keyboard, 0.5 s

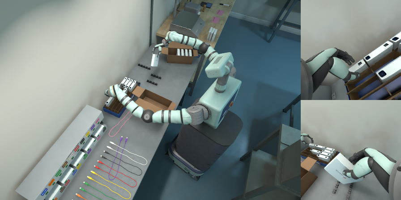R 82 1093 1239, -18 72 -67, -88 18 44, 18, tips 13 24 104, 20 54 106, 5 54 105. L -265 1216 895, 15 98 16, 91 -7 -41, 32, tips 12 -17 104, 20 -61 105, 5 -62 106. Base. Camera 1348, 3 81 58, 100 -3 0

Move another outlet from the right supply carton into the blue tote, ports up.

R> a74 f5 s90 k17 e10 j1 x14 L> d27 r18 w9 i14 q3 l13
